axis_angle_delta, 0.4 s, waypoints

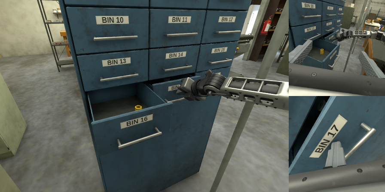R 603 -439 73, 85 0 -53, -34 -76 -55, 0. L 357 94 314, 38 -92 -7, -92 -38 -8, 110. Camera 123 -38 385, 80 -36 -48, -41 -91 0

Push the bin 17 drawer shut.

right position: 3.3 0.0 0.1; rotation: 0.03 -1.00 0.01 3.9
left position: 0.0 0.0 0.0
